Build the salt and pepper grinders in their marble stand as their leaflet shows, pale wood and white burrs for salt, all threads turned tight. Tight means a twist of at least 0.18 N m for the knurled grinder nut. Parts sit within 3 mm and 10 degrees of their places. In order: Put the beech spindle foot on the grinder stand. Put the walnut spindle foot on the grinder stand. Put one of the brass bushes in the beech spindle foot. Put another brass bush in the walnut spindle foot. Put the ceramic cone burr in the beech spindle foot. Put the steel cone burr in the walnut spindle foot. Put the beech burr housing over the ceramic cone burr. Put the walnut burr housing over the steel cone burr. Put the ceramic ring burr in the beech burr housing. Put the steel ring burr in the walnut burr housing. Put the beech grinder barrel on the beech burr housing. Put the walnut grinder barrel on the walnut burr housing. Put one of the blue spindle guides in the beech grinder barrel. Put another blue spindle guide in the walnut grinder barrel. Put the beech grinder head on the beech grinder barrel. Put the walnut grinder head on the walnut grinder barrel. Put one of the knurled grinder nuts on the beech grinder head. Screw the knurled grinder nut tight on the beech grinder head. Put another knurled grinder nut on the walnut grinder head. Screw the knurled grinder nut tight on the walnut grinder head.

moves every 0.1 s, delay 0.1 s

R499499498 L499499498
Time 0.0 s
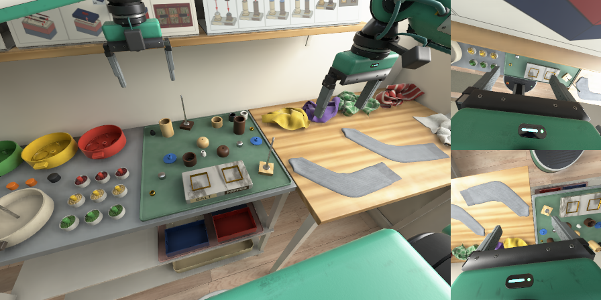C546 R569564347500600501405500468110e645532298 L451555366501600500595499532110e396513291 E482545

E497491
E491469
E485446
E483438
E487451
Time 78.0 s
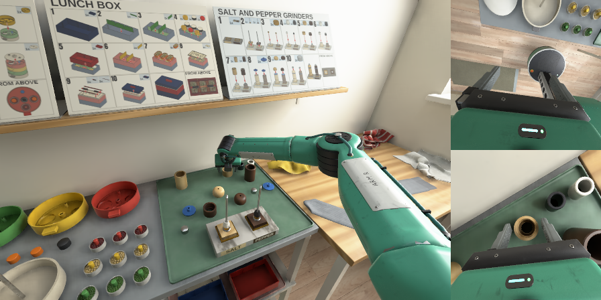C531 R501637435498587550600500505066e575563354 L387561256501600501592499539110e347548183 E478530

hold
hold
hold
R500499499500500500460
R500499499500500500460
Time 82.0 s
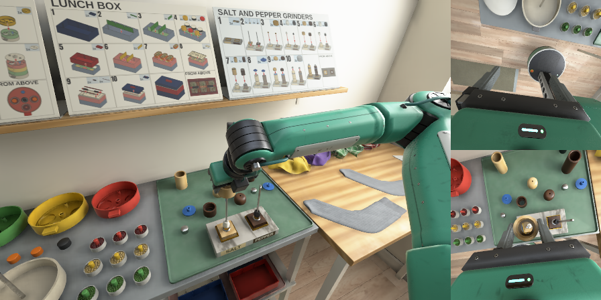C531 R500588349481587546592500539049e603535340 L386561256501600501592499539110e347548184 E478530

R501517499e498505503
R501530500e497511505
R501539500e495517507
R501546499e494522509
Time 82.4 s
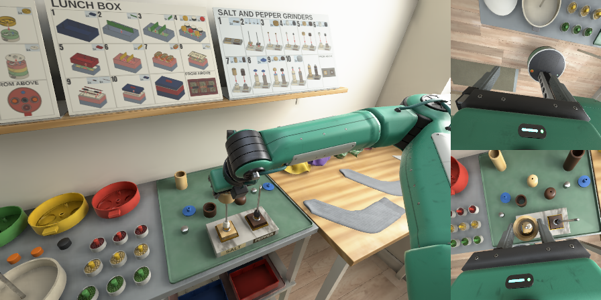C531 R500595349481587546592500539049e602537341 L386561256501600501592499539110e347548184 E478530

R501548499e493524509
R501546499e493523508
R501542499
R501531499
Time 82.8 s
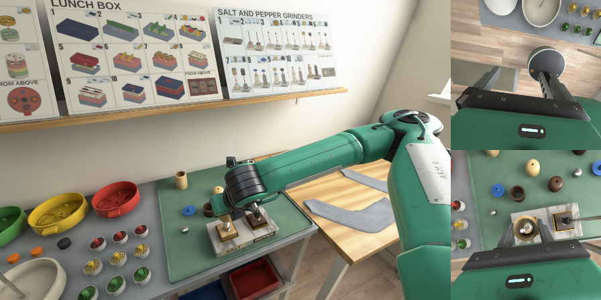C531 R500616349481587546592500539049e599549345 L386560256501600501592499539110e347548183 E478530

R501522499
R501514499
R501510499
R500505499
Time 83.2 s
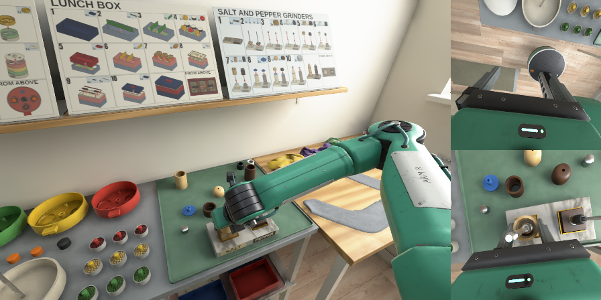C531 R500625349481587546592500539049e598553347 L386560256501600501592499539110e347548183 E478530

hold
R501499500
hold
R501499499501500500517
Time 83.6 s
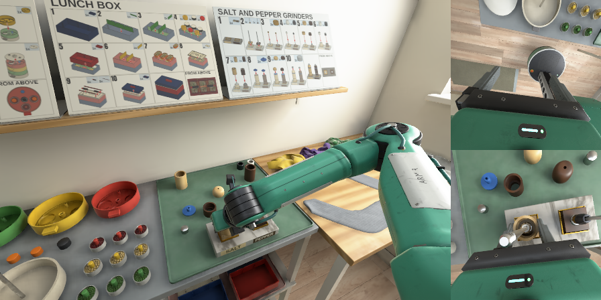C531 R500626349481587546592500539049e598554347 L386560256501600501592499539110e347548183 E478530

hold
R501500499500500500500
hold
R501499500
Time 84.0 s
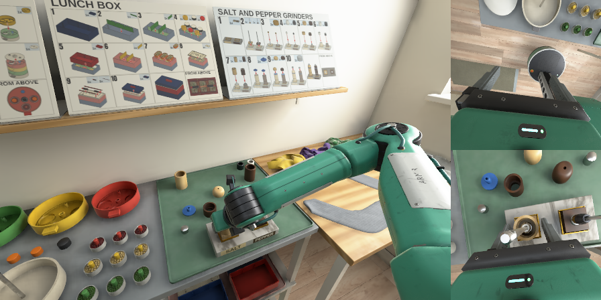C531 R500626349481586546592500539066e597554347 L386560256501600501592499539110e347548184 E478530

hold
hold
R501487499
R500473500e503483497
R499455503e504473494
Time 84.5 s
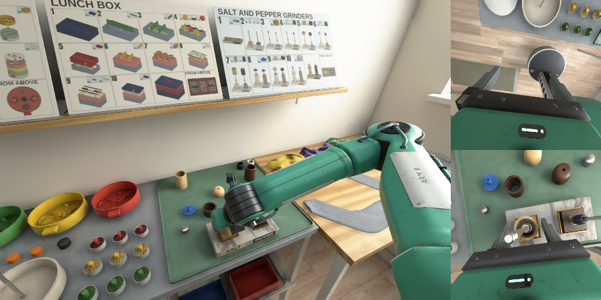C531 R500623349481587546592500539066e598553346 L386560256501600501592499539110e347548183 E478530

R496447506500498500500e505471492
R491453513500487500500
R487467519500475500500
R487481522500467500500
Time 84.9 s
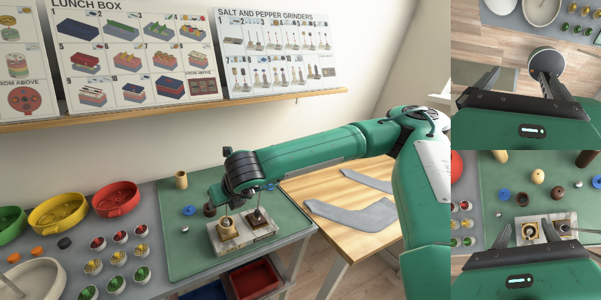C531 R496603355473587542584499554066e603542342 L387560256501600501592499539110e347548184 E478530

R487491521500463501500
R487497520500461501500e510508496
R486501520500461500500
R486505519500461500500
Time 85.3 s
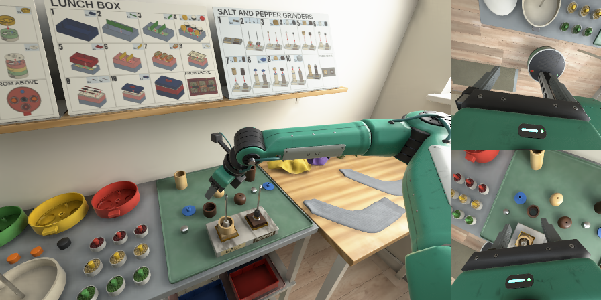C531 R491601362457587525550500587066e607545340 L386560256500600501592499539110e347548183 E478530

R487509518500460501500
R489514517500461501500
R491522514500464500500
R493536511501474500500e481523512
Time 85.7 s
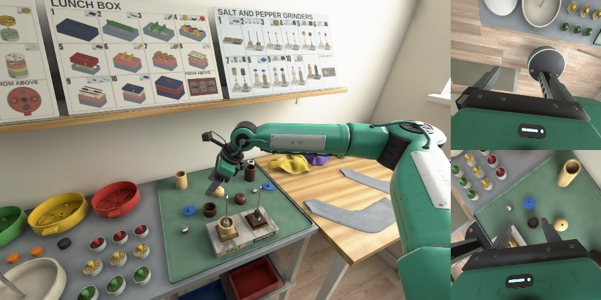C531 R485606370450587498497500600066e603551343 L386561256500600501592499539110e347548183 E478530

R495547508501485501500e485522509
R498547504
R500537501
R501523499
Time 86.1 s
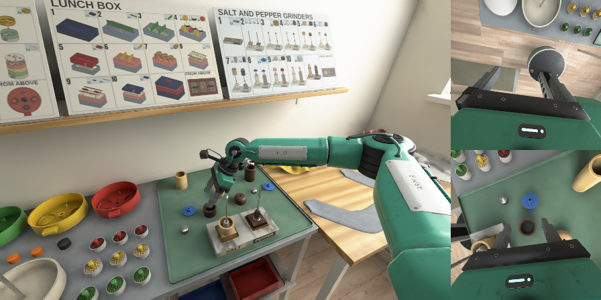C531 R483624373451586489477500597066e597560347 L387561256501600501592499539110e347548183 E478530

R501512499
R501505499
hold
hold
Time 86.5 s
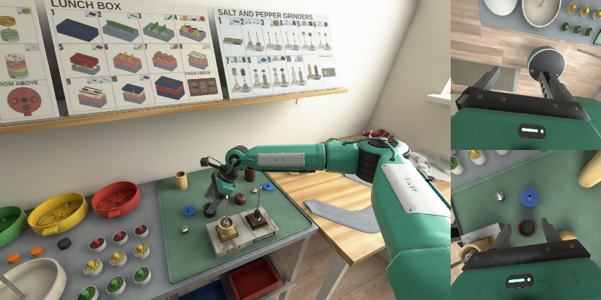C531 R483629373451586489478500597066e597564348 L387561256501600501592499539110e347548183 E478530

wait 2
R501505499
R501511499
R501516499
R501516499
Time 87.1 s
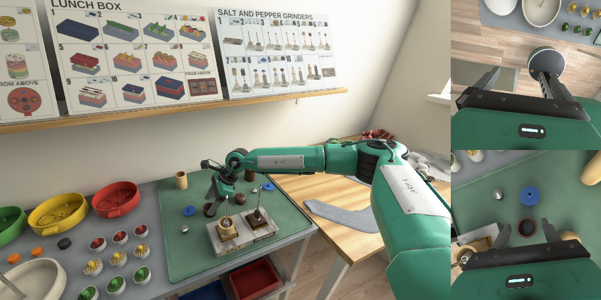C531 R483632373451587489478500598066e597565348 L387561256501600501592499539110e347548183 E478530

R501514499
R501509500
hold
R501501499
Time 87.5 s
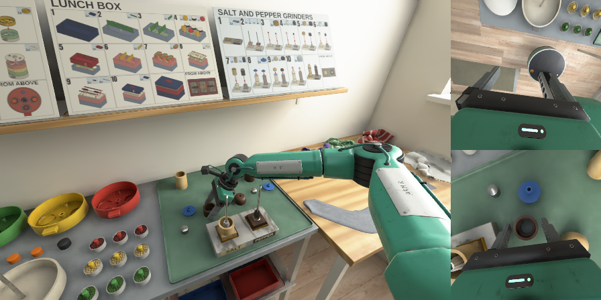C531 R483638373451586489478500598066e596567348 L387561256501600501592499539110e347548183 E478530

hold
hold
R501499499500500500460
R501499499500500500460
R501499499500500500460
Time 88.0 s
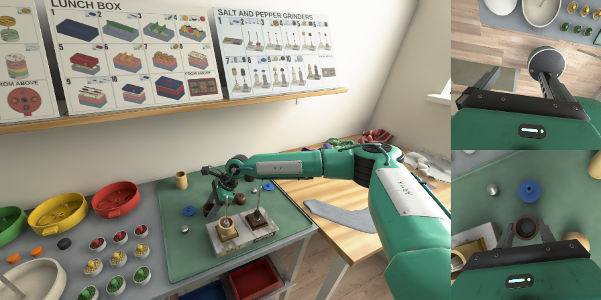C531 R483638373451587489478500598049e596568348 L387561256501600501592499539110e347548183 E478530

R501499500500500500490
R500499500500500500490
R500499499500500500490
hold
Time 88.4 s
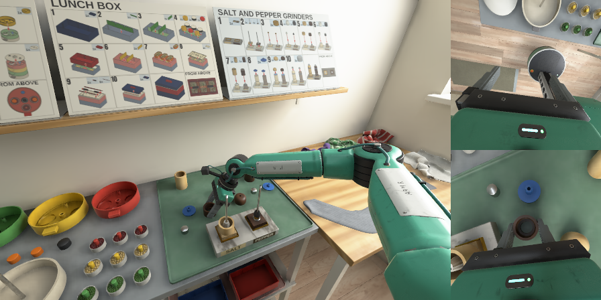C531 R483638373451587489478500598049e596568348 L387561256501600501592499539110e347548183 E478530

hold
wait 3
R501488500
R501475499
R501458499e502481499 Le500499501
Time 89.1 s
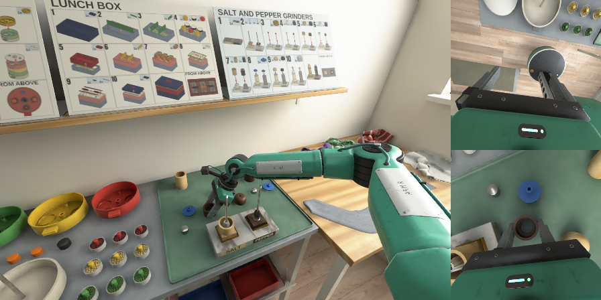C531 R483636373451587489478500598049e596567348 L387561256501600501592499539110e347548183 E478530

R501446499e504476498
R505439498500504500500e508472495
R511440496500509500500
R519450494500520500500
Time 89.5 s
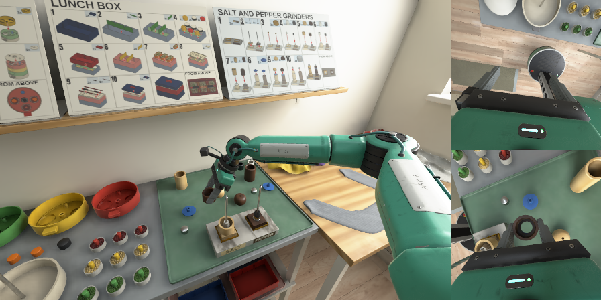C531 R484616373451587490480500598049e599558346 L387561256501600501592499539110e347548183 E478530

R523462492500530500500
R527471491500535500500
R529477491500536500500
R531481491500537500500
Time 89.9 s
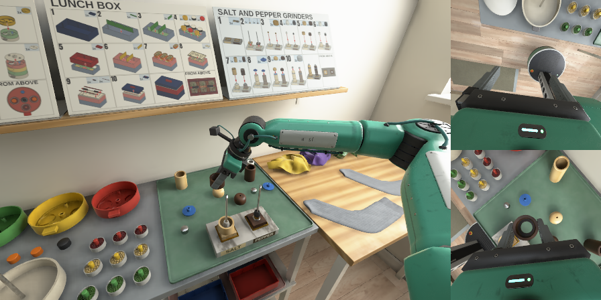C531 R493599370451587509517499599049e610548340 L387560256501600501592499539110e347548183 E478530

R532484490500538500500e520487483
R532485489499538500500
R533484489499537500500
R536484488500535499500
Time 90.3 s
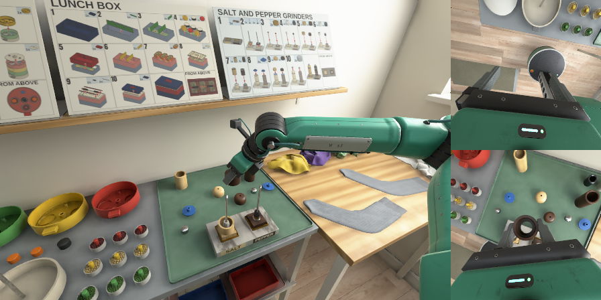C531 R507591366464586535570500571049e620543331 L386561256501600501592499539110e347548183 E478530

R539485487500532499500
R535490487500521500500
R529496489500510500500
R518502493499504499500
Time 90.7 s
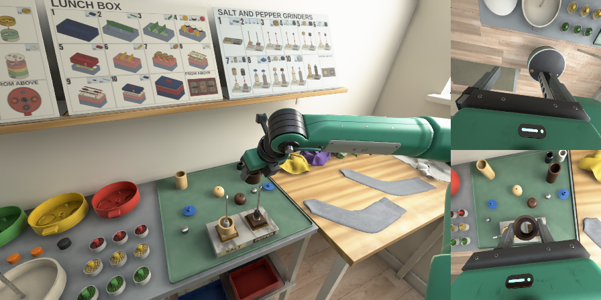C531 R521586362478586546591500542049e625543327 L386561256501600501592499539110e347548183 E478530

R509505497
Re501498499
hold
hold
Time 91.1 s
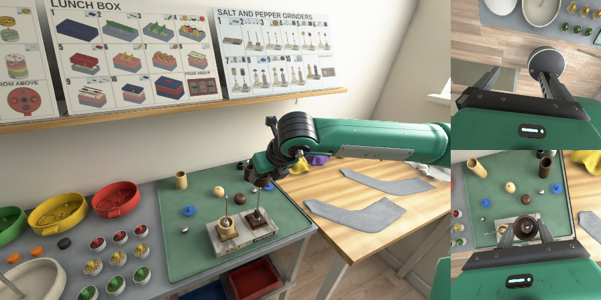C531 R525588360481587546592500539049e628544324 L386561256501600501592499539110e347548183 E478530

hold
hold
R501500499
hold
hold
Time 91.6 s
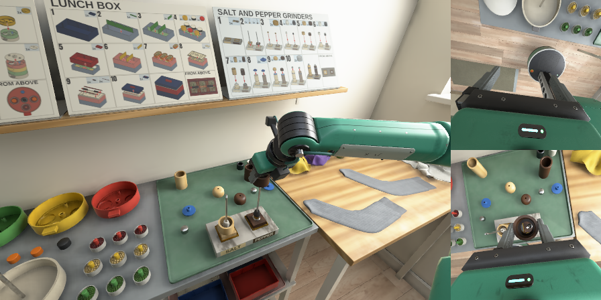C531 R525588360481587546592500539049e628544324 L386560256500600501592499539110e347548183 E478530

R501506499
R502515499
R502528499
R501538500
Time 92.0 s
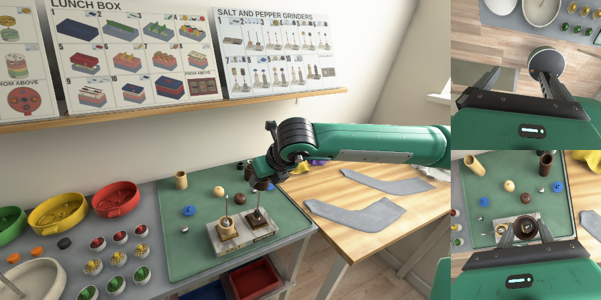C531 R526592360481587546592500539049e629545324 L386560256500600501592499539110e347548184 E478530

R501546500
R501548500e498513505
R501547499e498511505
R500542499
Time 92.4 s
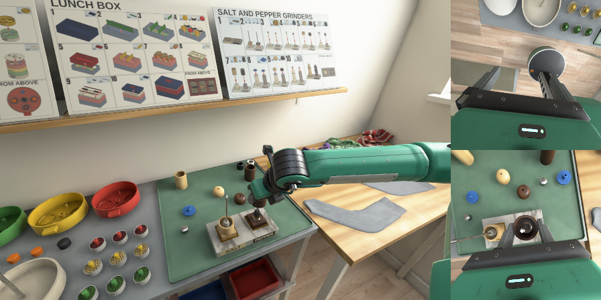C531 R526611361481587546592500539049e628551325 L386560256500600501592499539110e347548183 E478530

R500533499
R500523499
R501516499
R501510499
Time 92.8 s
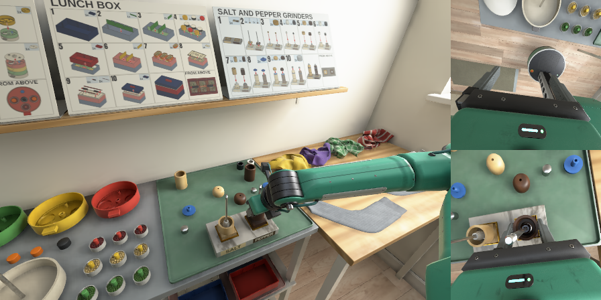C531 R526624361481587546592500539049e627556327 L386560256500600501592499539110e347548183 E478530

R501505499
hold
hold
hold
R501500500501500500516
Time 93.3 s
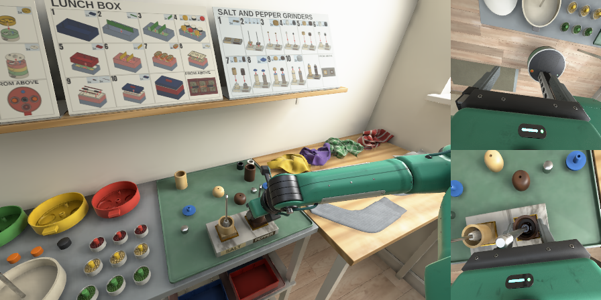C531 R526626361481587546592500539049e627557328 L386560256501600501592499539110e347548184 E478530

hold
hold
hold
hold
hold
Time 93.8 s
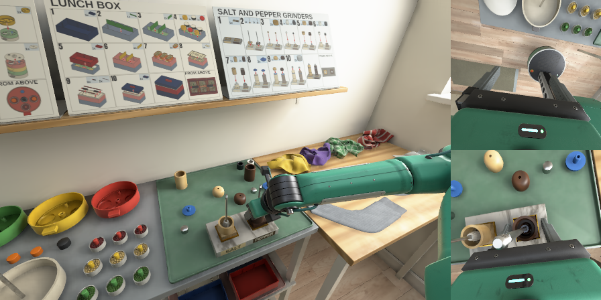C531 R526626361481586546592500539065e627557328 L386560256500600501592499539110e347548184 E478530

R500488500
R500475500
R500457500e503484495
R501444499e504480493
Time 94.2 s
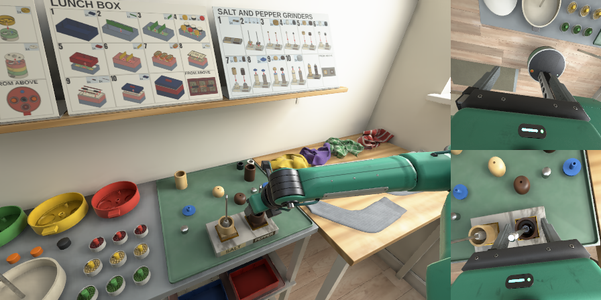C531 R526620361481586546592500539065e627556327 L386560256500600501592499539110e347548183 E478530

R500435499e504479493
R500435500e500480495
R500437505500501500500e499479497
R501446511500502500500e496482500
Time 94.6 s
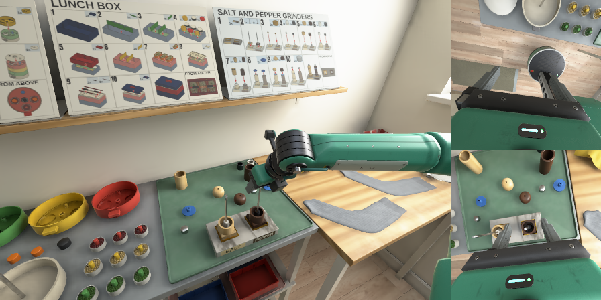C531 R526594361480586547592500539065e629548324 L386561256500600501592499539110e347548184 E478530

R503466524500504500500e492488504
R503488537500506500500e490494508
R504511549500510500500e487500513
R505525556500513500500e483502517
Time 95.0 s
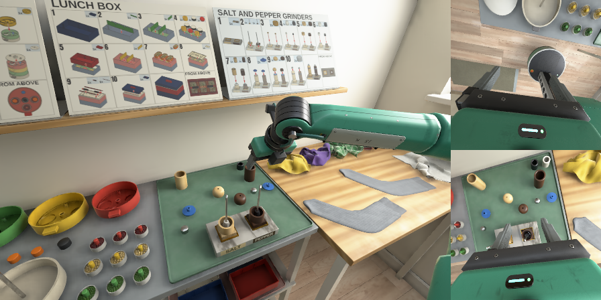C531 R526583373483586547594500533065e627542325 L386561256500600501592499539110e347548184 E478530

R506534559500515500500
R506535559501516500500
R506535558501516500500
R506534558501517500500e469506524
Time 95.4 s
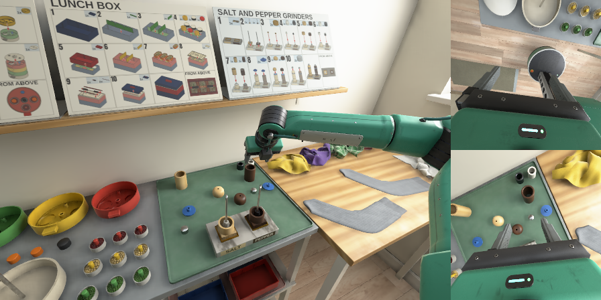C531 R528596397494587549599500512065e618544332 L386561256500600501592499539110e347548183 E478530

R505535558501517500500e466507524
R505535558501516499500e462511525
R506535558501516499500e460514524
R506534558502515500500e456516524
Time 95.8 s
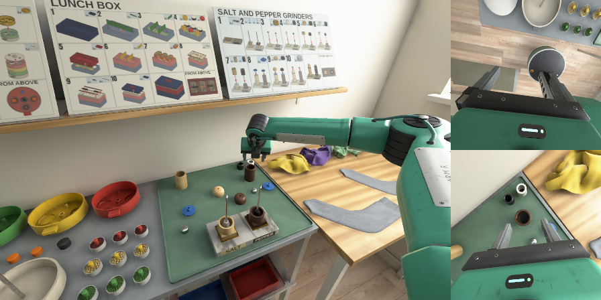C531 R529610422506587549599500489065e605547342 L386561256500600501592499539110e347548183 E478530

R506533556502513500500
R505531552501509500500
R503525542501505500500
R503519532
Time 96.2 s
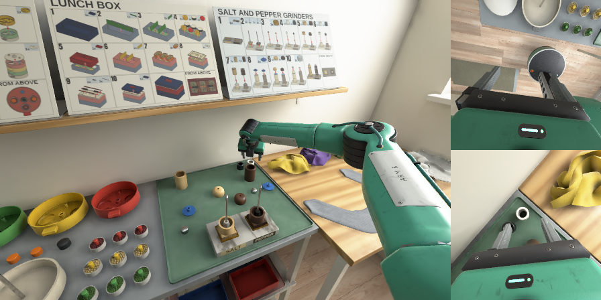C531 R531625446514587547596500472065e584557351 L387561256500600501592499539110e347548183 E478530

R502511519502501500500
R502506510
R501502504
R501501501
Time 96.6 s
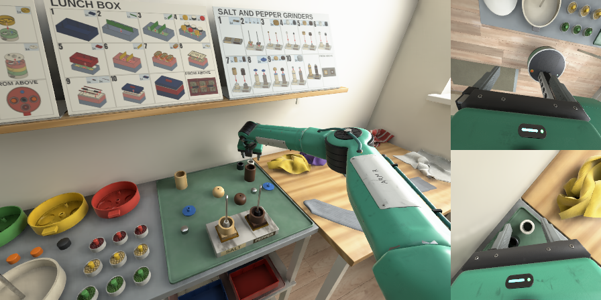C531 R531628452514587548596500471065e579560353 L387561256500600501592499539110e347548183 E478530

hold
hold
hold
R501505499500500500487
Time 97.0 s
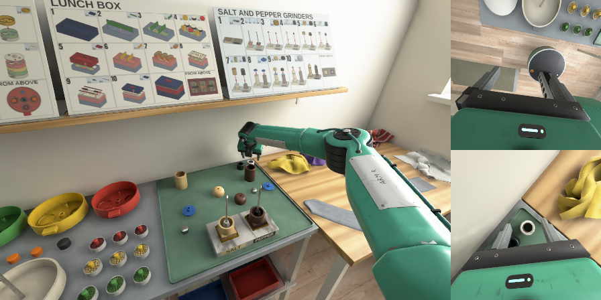C531 R531629452514586548596500471065e579560353 L387561256501600501592499539110e347548183 E478530

R500511500
R500513500
R500509499
R501505498
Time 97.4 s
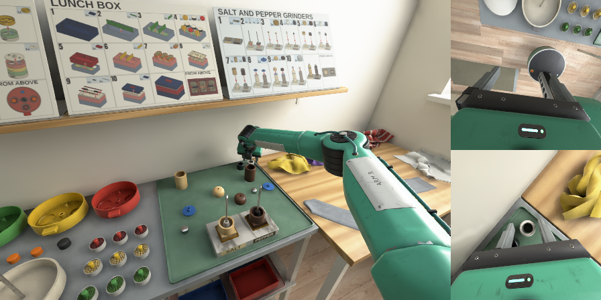C531 R531633452514587548596500471052e578562353 L387561256501600501592499539110e347548183 E478530

hold
R501499499
hold
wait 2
R501499499500500500460
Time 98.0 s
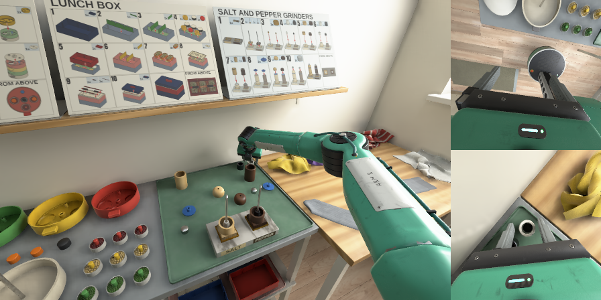C531 R531634452514587548596500471052e578563353 L387561256501600501592499539110e347548183 E478530

R501499499500500500460
R501499499500500500460
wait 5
R500490499
R500482499500499500500
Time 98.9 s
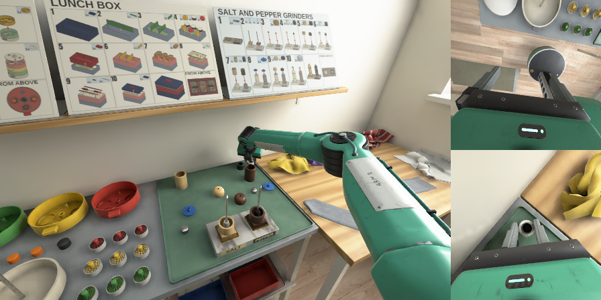C531 R531634452514587548596500471034e578563353 L387561256501600501592499539110e347548183 E478530

R500477499500493500500
R500480499500485500500
R500484500500477500500
R499487500499471500500
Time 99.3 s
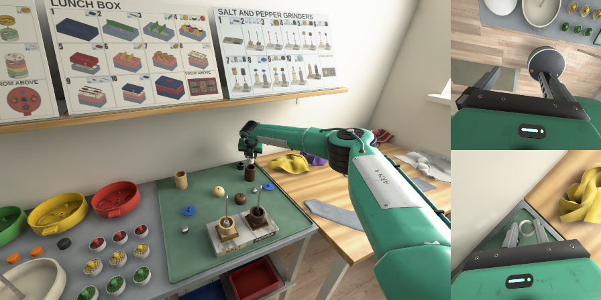C531 R531626452508587550599500485034e584559352 L387561256501600501592499539110e347548183 E478530

R499488499499469501500
R499488499500469501500e515502496
R499488499501475500500e510499496
R499488497500482500500e506499497
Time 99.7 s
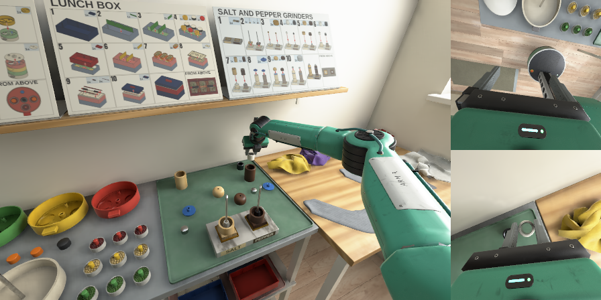C531 R530622452489587548597500523034e590560350 L387561256501600501592499539110e347548183 E478530

R498489486500491500500
R497488474
R495485457
R493481444499500500500
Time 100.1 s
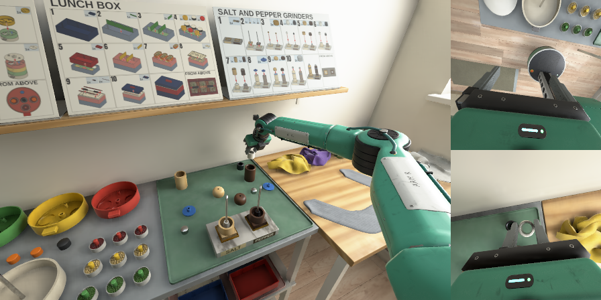C531 R529618447481586547592500539034e596558347 L387561256501600501592499539110e347548183 E478530

R492478438
R492478436
R491478436
R491478435e521489484
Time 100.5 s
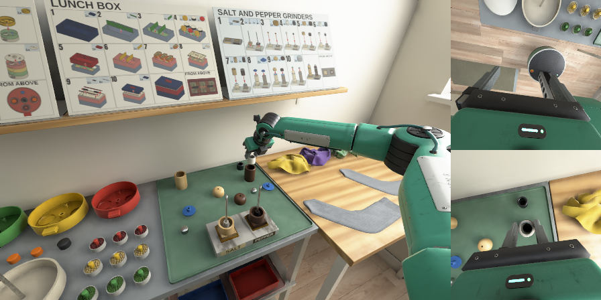C531 R526609424481586547592499539034e610553340 L387561256501600501592499539110e347548183 E478530

R490477436
R489476437
R485475439
R482473441
